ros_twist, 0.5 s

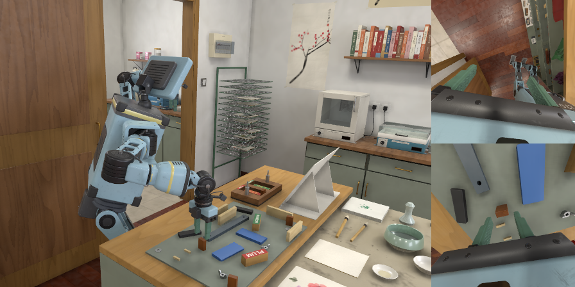R 207 -591 80, 0 0 -100, 40 -91 0, 46. L 305 373 402, 0 0 -100, 0 -100 0, 110. Base. Camera -154 -1679 742, 33 91 -26, 94 -33 4

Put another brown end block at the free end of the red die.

right_twist: {linear: {x: 0.000, y: 0.004, z: -0.023}, angular: {x: 0.00, y: 0.00, z: 0.02}}
right_gripper: {position: 0.046}
left_twist: {linear: {x: 0.000, y: 0.000, z: 0.000}, angular: {x: 0.00, y: 0.00, z: 0.00}}
left_gripper: {position: 0.110}
cmd_vel: {linear: {x: 0.000, y: 0.000}, angular: {z: 0.000}}
